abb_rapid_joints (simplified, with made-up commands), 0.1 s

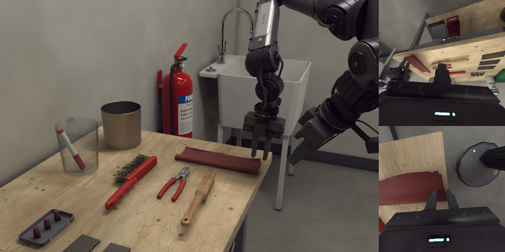R joints -25 103 -17 138 -51 -25 89, 242 -331 51, 4 -5 -100, -67 74 -7, 24. L joints 78 36 -83 132 -66 -22 112, 352 -36 195, 22 -49 -84, 91 41 0, 0. Torso joints 857. Camera 860 586 582, -36 -85 -38, -92 39 1
T_ROB_R: MoveAbsJ [-24.9,102.9,-16.7,137.9,-51.1,-24.5,89.4], v10, fine, tool0;
T_ROB_R: g_MoveTo 24.0;
T_ROB_L: MoveAbsJ [77.7,36.4,-82.6,132.1,-66.4,-22.0,111.9], v10, fine, tool0;
T_ROB_L: g_MoveTo 0.0;
Set_torso [856.9];

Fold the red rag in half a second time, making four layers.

T_ROB_R: MoveAbsJ [-24.6,102.9,-17.7,137.8,-50.0,-24.8,88.5], v40, fine, tool0;
T_ROB_L: MoveAbsJ [78.2,36.5,-82.4,131.9,-67.1,-21.4,112.4], v50, fine, tool0;
T_ROB_L: g_MoveTo 0.2;
